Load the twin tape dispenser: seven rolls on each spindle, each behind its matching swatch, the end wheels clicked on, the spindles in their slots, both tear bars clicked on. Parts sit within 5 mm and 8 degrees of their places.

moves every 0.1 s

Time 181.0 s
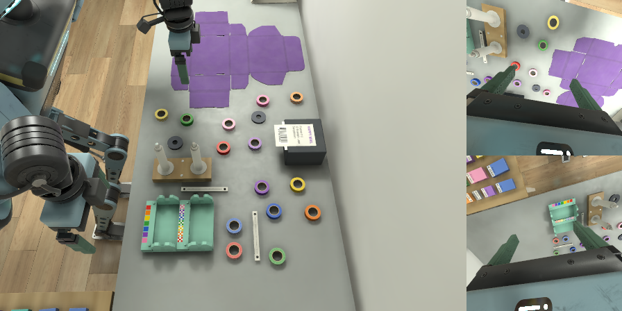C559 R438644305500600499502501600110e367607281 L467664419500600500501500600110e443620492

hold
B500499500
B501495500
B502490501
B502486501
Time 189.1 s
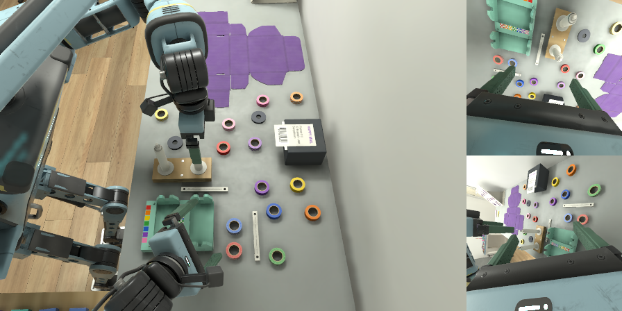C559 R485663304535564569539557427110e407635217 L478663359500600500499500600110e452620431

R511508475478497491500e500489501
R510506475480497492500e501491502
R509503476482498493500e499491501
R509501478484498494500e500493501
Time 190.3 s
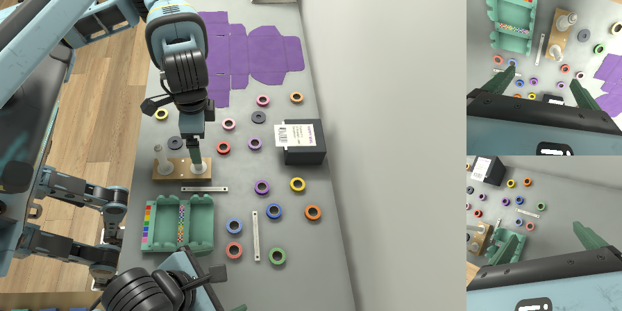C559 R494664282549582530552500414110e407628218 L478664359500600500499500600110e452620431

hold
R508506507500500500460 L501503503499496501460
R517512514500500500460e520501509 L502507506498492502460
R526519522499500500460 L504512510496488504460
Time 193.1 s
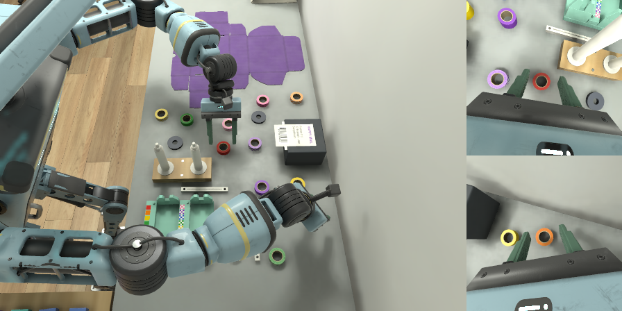C559 R554710336549582529551500414058e458651288 L490709386500582443400500499058e437654473

hold
L500500500500500500500
hold
L500501500
L500508500
L500516501
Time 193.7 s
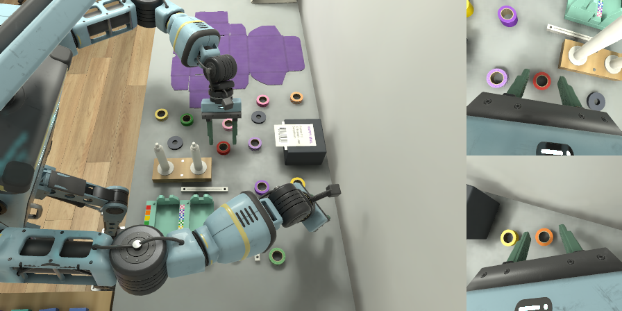C559 R554710336549582529551500414058e458651288 L490711386501582443400500499058e436655473

L500520501
L500519501
L500512501
hold
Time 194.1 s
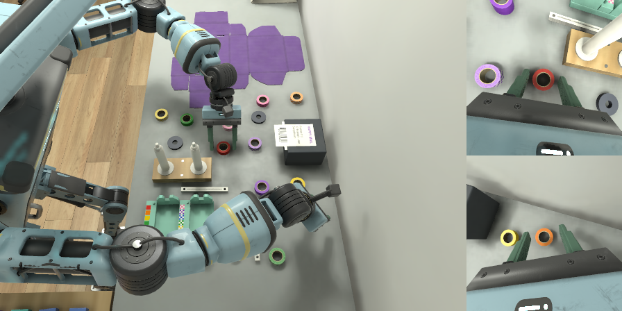C559 R554710336549582529551500414058e458651288 L490718386500582443400500499058e436658472

hold
L500500500500500500479
hold
hold
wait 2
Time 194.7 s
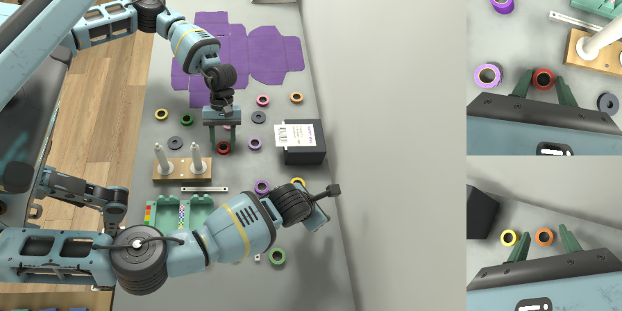C559 R554710336549582529551500414058e458651288 L490718386500582443400500499041e436659472

hold
L500498500
L500492500500500500495
L500484500
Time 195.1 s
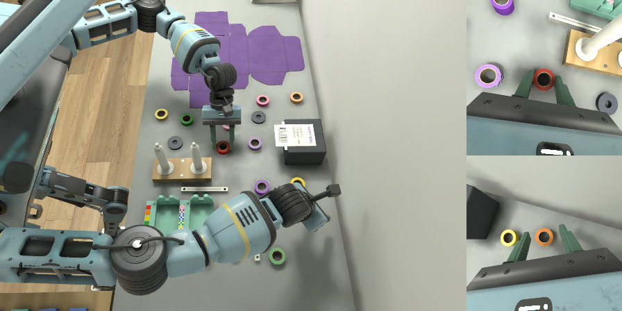C559 R554710336549582529551500414058e458651288 L490717386500582443400500499041e436658473

L496480499
L491480498
L481478496
L471475494
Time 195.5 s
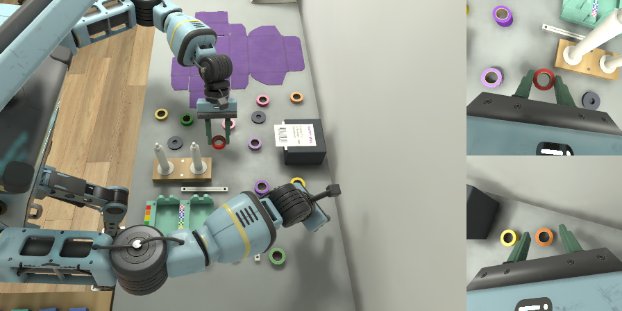C559 R554710336549582529551500414058e458651288 L486708385501582443400500499041e435654475

L464471492e489483514
L459468491e489481513
L457467491e489483512
L458467491e491484509
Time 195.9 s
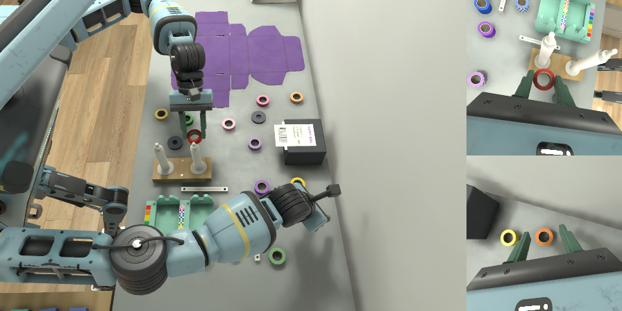C559 R554710336549582529551500414058e458651288 L468694382501582443400500499041e430646481

L458467491e492485508
L459468491499500500500e493484505
L467475493
L477482495
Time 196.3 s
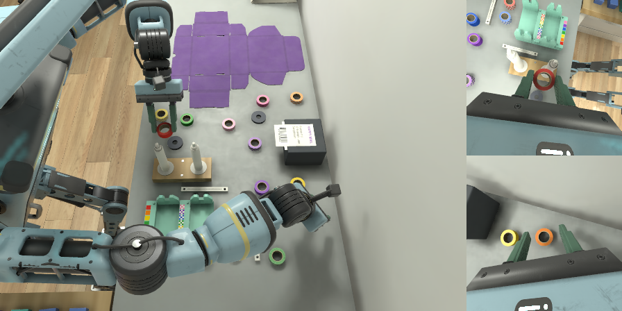C559 R554709336549582529551500414058e458651288 L453682378502582443400501498041e426639483

L488491497
L496497499
hold
hold
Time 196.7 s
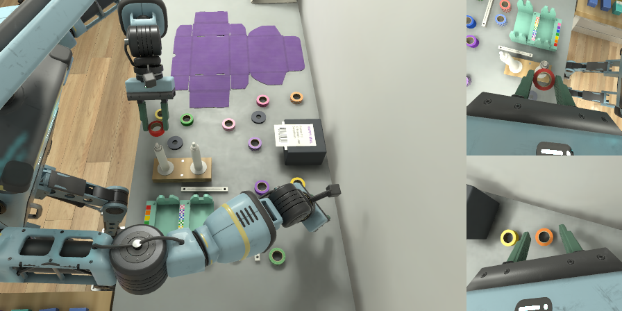C559 R554710336549582529551500414058e458651288 L448678377501582442400500499041e426638483

R498510503 L501500489
R497520505 L501501479
R498524504 L500505477
R499520501500500500479 L500509482
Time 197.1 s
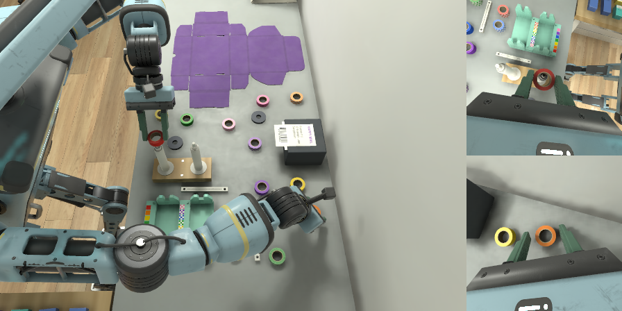C559 R553717337549582530551500414058e458655290 L448680369501582443400500499041e432638478

R499512500 L500513490e508501491
L500517496
L500520500
L500525501
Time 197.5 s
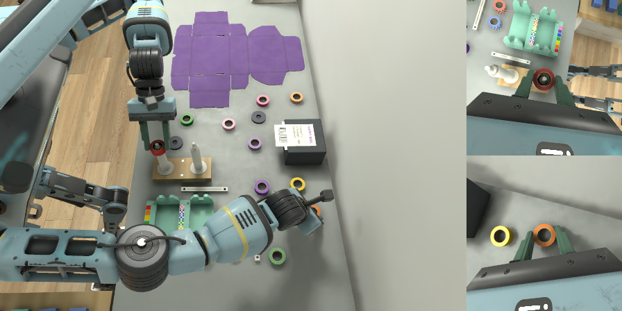C559 R553719337549582530551500414041e457657290 L448688368501582442400500499041e435641476

R500500500500500500495 L500533501
R500499500 L500540500
R500492500 L499542500501500500500e502519497
R500484500 L499538500e502517496
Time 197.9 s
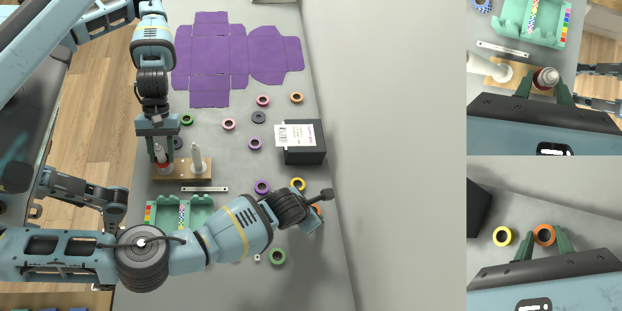C559 R553717337549582530551500414041e457656290 L448705367501582443400500499041e435649475

R496481501 L500529500e501514497
R490484503500499500500 L500520501500500500517
R481485506500495500500 L500510501
R471488508500490500500
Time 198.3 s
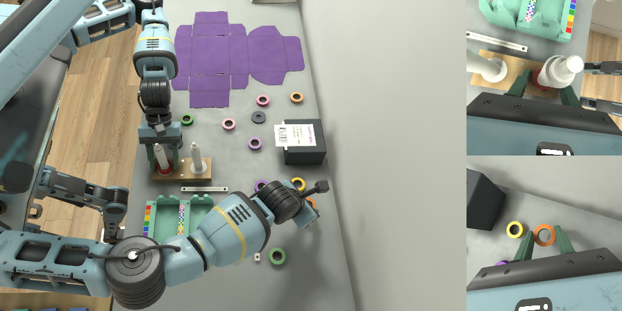C559 R547710339548582532556500417041e457649282 L448712368501582443400500499058e435654475

R461487511500486500500
R453485513500485501500 L500499500
R449483514500485501500 L500498500
R449484514500485500500 L500496501
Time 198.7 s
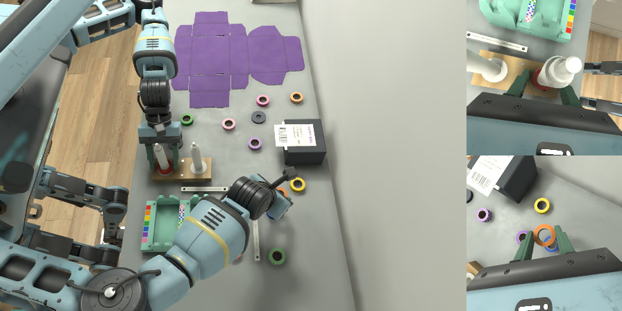C559 R526703344540582541572500431041e454642267 L448712368501582443400500499058e435654475

R449484513500485500500e490484477 L500489506
R449484513500485501500e490485480 L502482514
R449483514500484501500e490487482 L511479524
R449484514500484500500 L521482531
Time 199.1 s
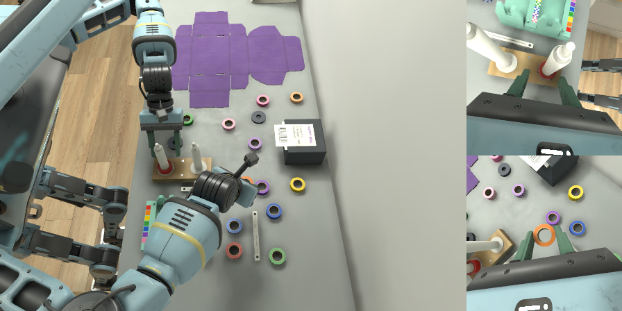C559 R504696349530582549586499449041e450635258 L451704376501582443400500499058e430650480

R449483514500485500500 L531491532
R449484514500485501500 L539501530
R449484513500484501500 L542506530
R449484513500484500500e494490493 L542507530
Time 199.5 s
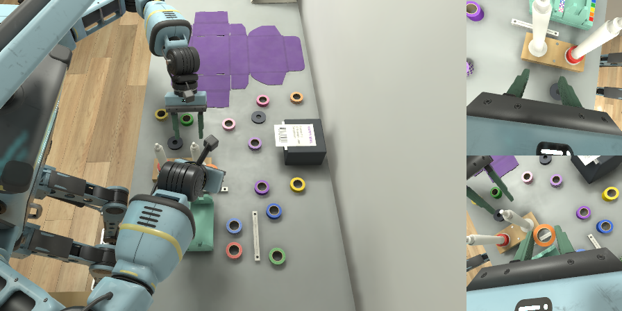C559 R481689354518582554595500470041e446632252 L468704390501582443400500499058e425649485

R449483513500485500500e495488496 L542507530e501503499
R449483513500485501500e498490500 L542506530e504500497
R450484513500485501500e498490500 L541505529
R452486512500486500500 L539506528
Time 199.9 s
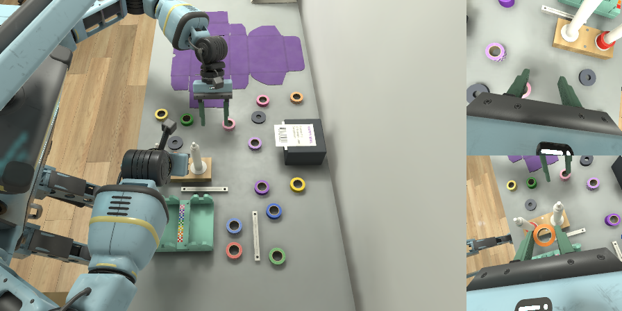C559 R459682359505582557600500492041e445627252 L486707403500582443400500499058e426651484

R462488510500489500500 L531505522
R474491507500492501500 L522503515
R486496503 L511502507
hold
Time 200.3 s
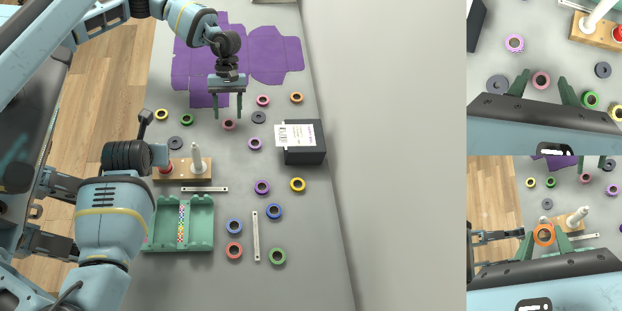C559 R449679361499582557600500501041e445625253 L494708409501582442400500499058e429652481

R500499500501499500500 L500500500
hold
R501500500500500500500
hold
R500500500
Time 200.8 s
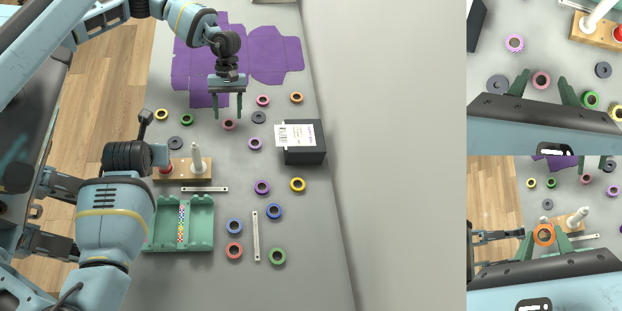C559 R449679361499582557600500502041e445625253 L494708409501582443400500499058e429652481

R500501507 L500506500
R500502518 L500515500
R500505524 L501522500
R500509521 L501523500
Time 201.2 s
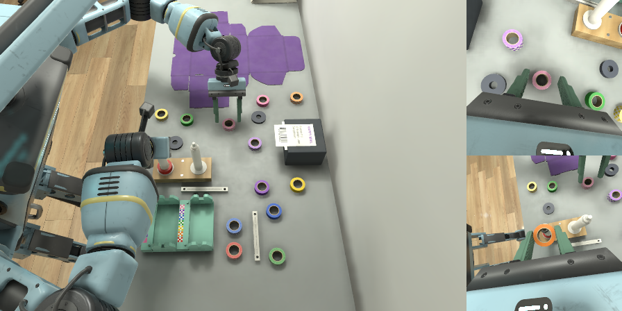C559 R449680367499582557600500502041e448625259 L494714409501582443400500499058e429655481

R500514514e508502515 L501517500500500500479
R500518506e505505507 L500507500
R500524500e503508504 L500501500
R500531499e504514502
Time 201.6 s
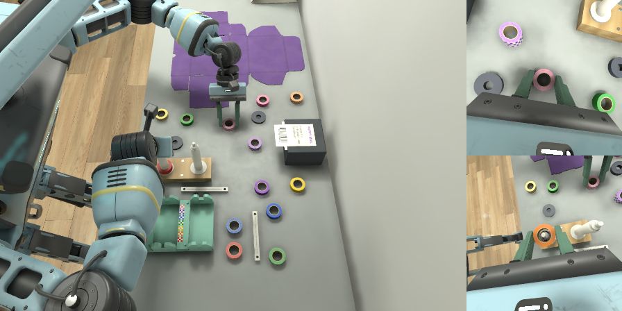C559 R449687371499582557600500502041e451627264 L495718408501582442400500499041e429657480

R501536500e506520504
R501542500 L500501500500500500495
R500540499 L500497500
R500530499 L500489500
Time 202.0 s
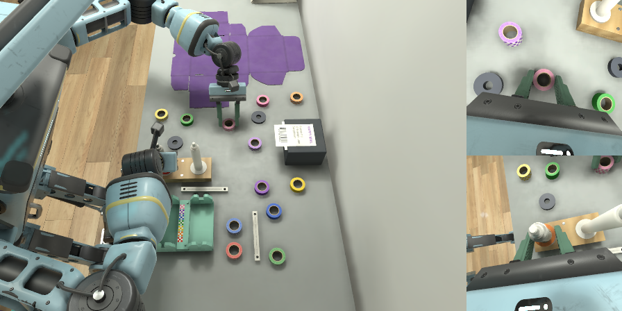C559 R449704371498582557600500502041e453638265 L495718408501582443400500499041e429656480

R500517500500501499517 L499482499
L497480496
R500501500499500500500 L492478490
R500500500 L487476482
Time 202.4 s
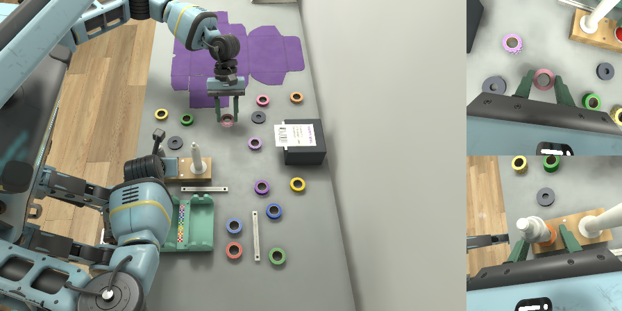C559 R449710371499582557600500501058e454641266 L493709406501582443400500498041e429653481

R500499500 L482473475
R500498499 L478469471e502483500
R500492496e498492495 L477466469
R499485490e495485490 L477465468
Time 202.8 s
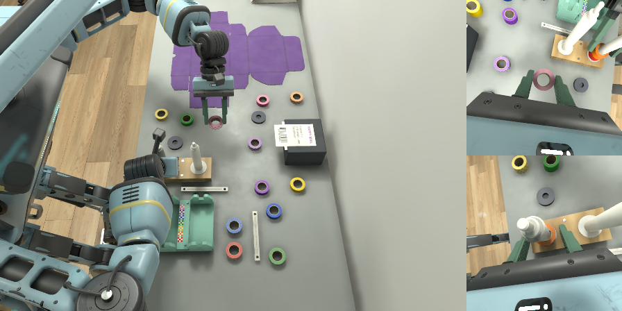C559 R449709370499582557600500501058e453640265 L485698396501582443400500498041e429646481

R505478482500501500500 L477465468
R512474473500503500500 L477467469
R524474470501506500500 L481470473
R534483471500508500500e484492474 L485479480
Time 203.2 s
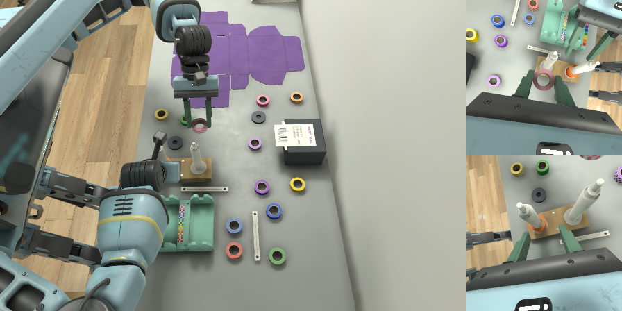C559 R454698360502582557600500496058e447633254 L475681381501582443400500499041e432640478

R541492478500510500500e490496485 L491487488
R543499488500511500500e498500497 L497495495
R545505495500512501500e504504505
R549506500500512500500
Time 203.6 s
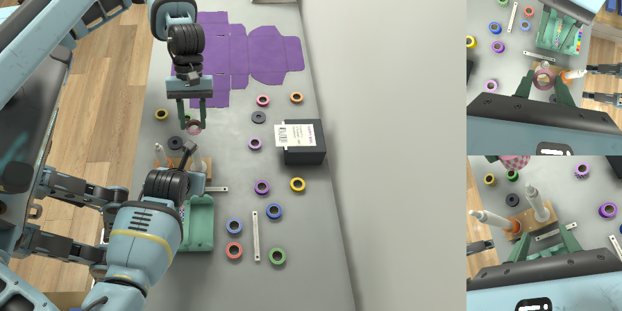C559 R471696354510582556598500483058e446633251 L472678378501582443400500499041e433637477

R550509502500512500500
R552509503500512499500
R552510503500512500500
R552509503500512500500e512507524
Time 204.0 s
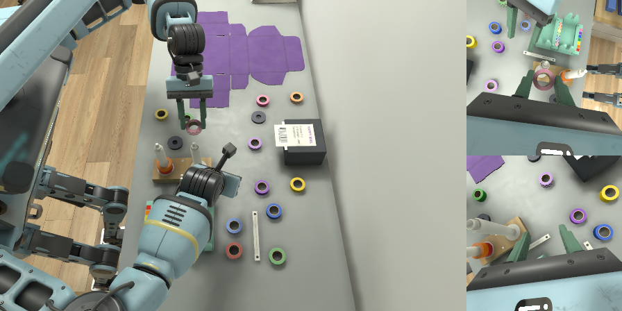C559 R496701355521582553593501463058e451637259 L472678378501582443400500499041e433637477

R551509502500512499500e512507526
R552509502500512499500e511510527
R552510503500512500500e511513531
R552509503500512500500e509513533
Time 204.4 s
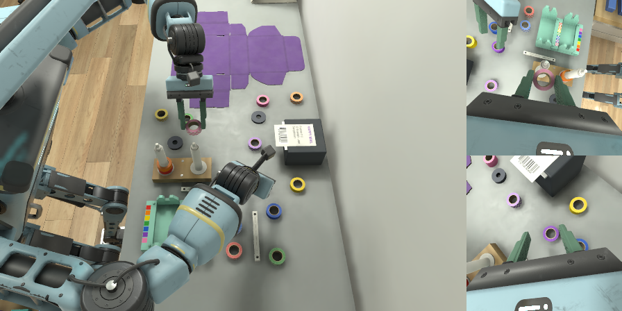C559 R516704356529582549586501449058e455642271 L472678378501582443400500499041e433637477

R550509502500512499500
R548509502500511499500
R542508502500510499500
R533506502499508499500
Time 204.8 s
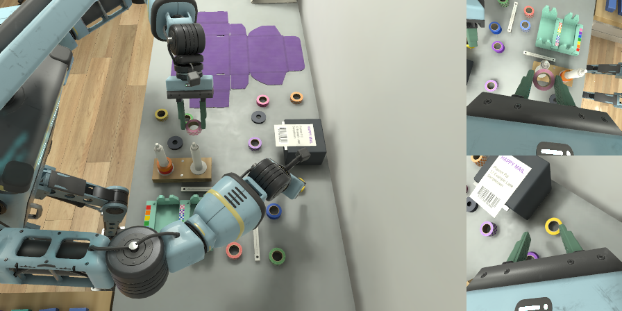C559 R539709358537582543575501434058e458649288 L472678378501582443400500499041e433637477

R521504501499505499500
R509502501
R503500500500501500500
R500500501
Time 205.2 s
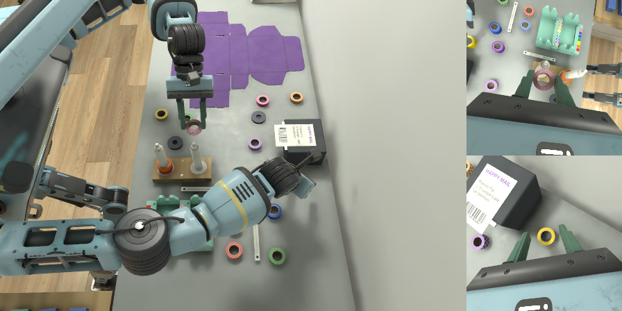C559 R545709358540582541572500430058e458652296 L472678378501582443400500499041e433637477

hold
R500504501 L500500496
R500513500 L500500485
R499521500 L500502478
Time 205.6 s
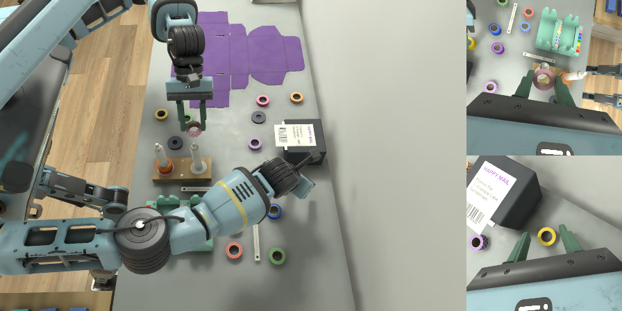C559 R545711359540582541572500430058e458653297 L472678376501582443400500499041e435637475

R500523500 L500505477
R500518501500500500479 L500509483
R499509501 L500514492
L500518498
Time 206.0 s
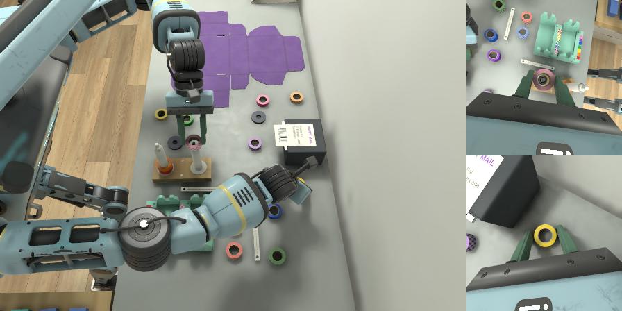C559 R545719359540582541572500430042e457658299 L472682368501582443400500499041e439638470

L499522500
L499528500e501509499
L500536500
R500496500500500500494 L500541500
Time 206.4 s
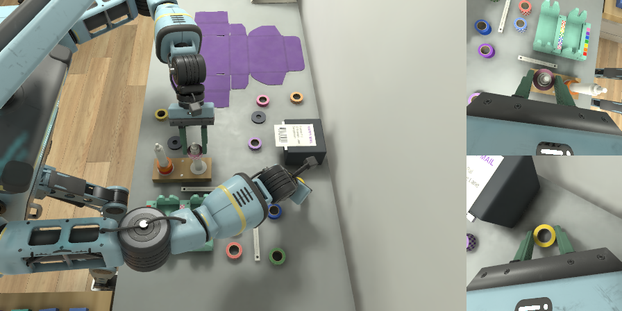C559 R545719359540582541572500430041e457658299 L472694368501582443400500499041e440643470

R500489500 L500542500
R498482500 L500535500
R494482500500499500500 L499526501
R485483497500497500500 L500515500500500500517
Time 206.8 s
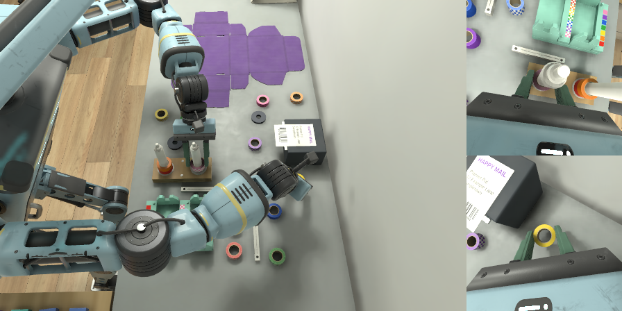C559 R543713359540582541572500431041e458653295 L472710368501582442400500499041e440651469

R472485496500493500500 L500507500
R460485493501490500500
R452483492501488500500
R449482492500487500500e490478457 L500499500
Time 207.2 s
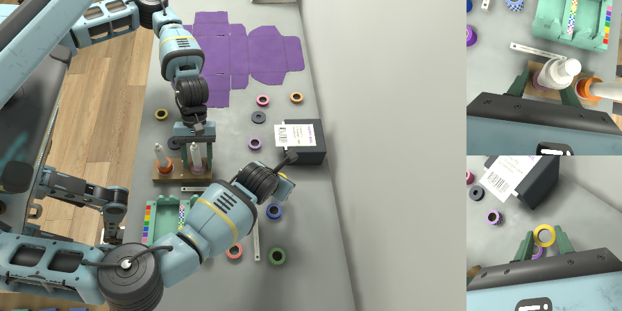C559 R527706355535582546580499441041e456645276 L472712367501582442400500499058e440652469

R448482493500487501500 L500498500
R448482493500487501500 L500493504
R448483494500487500500 L501484510e495490508
R447482498500487500500 L505479518500498500500e490486515
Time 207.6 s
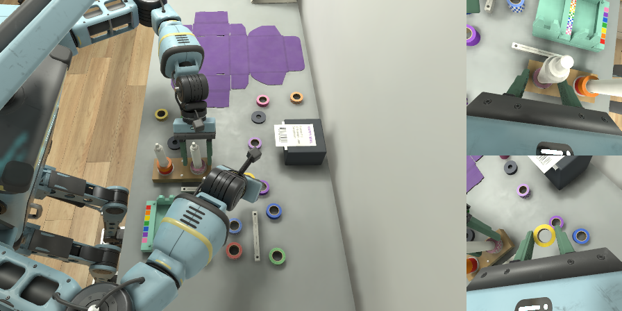C559 R508700352526582551589499455041e451637259 L472709369501582443400500499058e439650471

R447482502500487501500 L512480527500495500500
R448482506500487501500e490487485 L522487533500491500500e490496511
R448483510500487501500 L534498535500486500500e487498515
R448483512499487500500 L543506532500483500500
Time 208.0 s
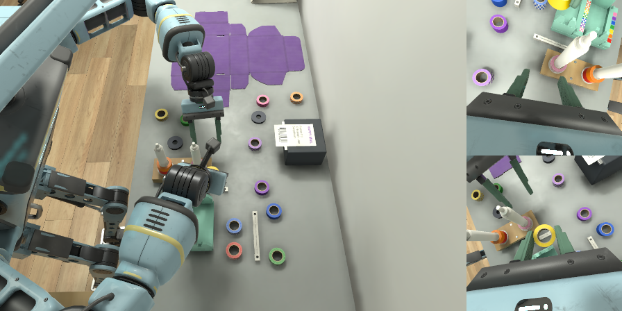C559 R481691353515582556597500475041e446631252 L482703383508582443401500485058e433647478

R449482513500488500500 L549509525500482500500
R449483513500488501500 L552509515500483500500
R449483512500487501500e498488502 L554508505500483500500
R455484511500489500500 L549507499501484499500
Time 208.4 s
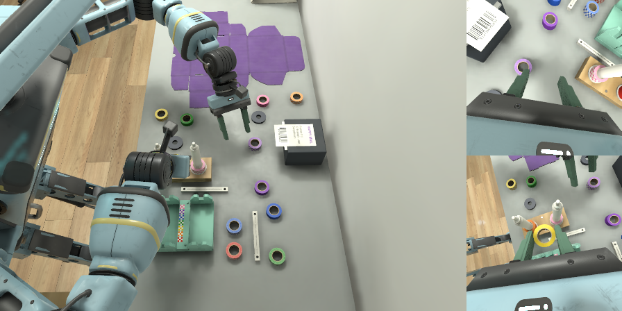C559 R462684357506582557600500490041e444626251 L501706391521582446407499463058e437649474

R466488509500492500500 L538506498501488499500
R478493506500494500500 L524504498500493499500
L511502498
R498499500 L502500499500499500500
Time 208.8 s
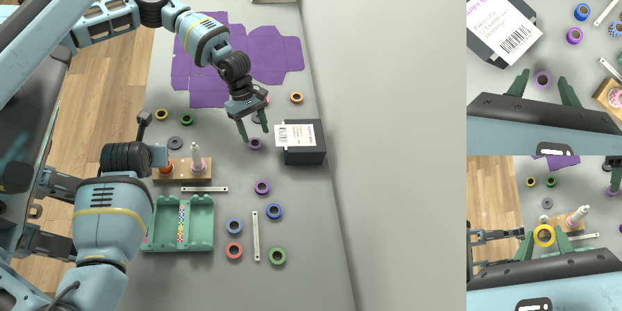C559 R448680360499582557600499502041e444624253 L516708390529582450414500449058e441650468

hold
R500500500
R500500506 L500505500
R501501517 L500514499e501503498
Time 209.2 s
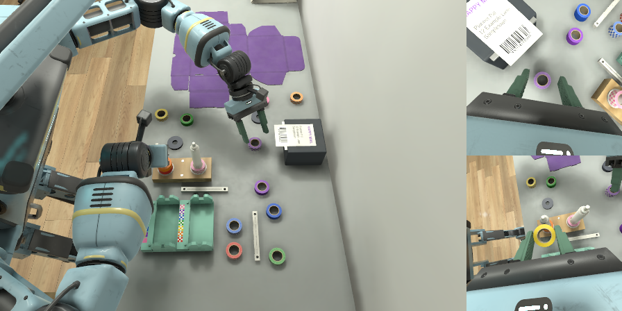C559 R448680361499582557600500502041e445623253 L515709390529582451414500449058e441651468

R501503524 L499522499
R501506523 L499523499
R501510517 L499518499500500500479
R501515508e505502509 L500508499
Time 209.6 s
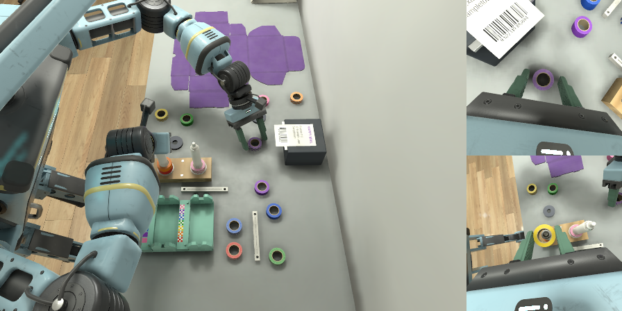C559 R449682370499582557600499502041e449624263 L515718390529582450414499449052e442654466

R500520502
R499524500
R500530500
R500537500 L500500501500500500495
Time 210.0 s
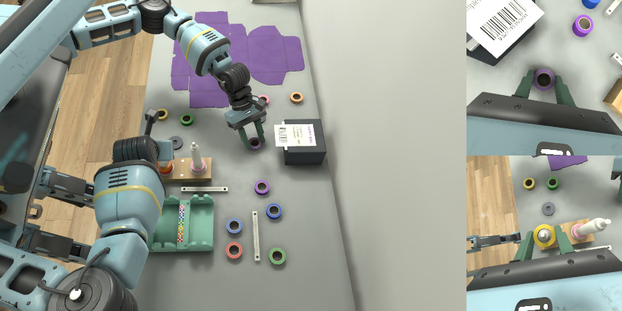C559 R449693371499582557600500502041e451628265 L515718390529582451414500449041e442654466

R500537500 L500496500
R500528499e504514505 L500488500
R500517499500501500517 L498481499e499489503
R500507500 L494481499500501500500
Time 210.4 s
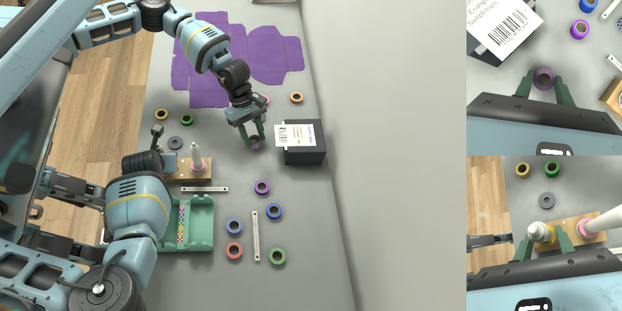C559 R448706371499582557600500501051e453635267 L515714390529582451414499449041e442652467

R500501500500500500500 L488479496500504500500
L476480493500509500500
R501499500 L467473491500512500500
R500497500 L460469490500514501500
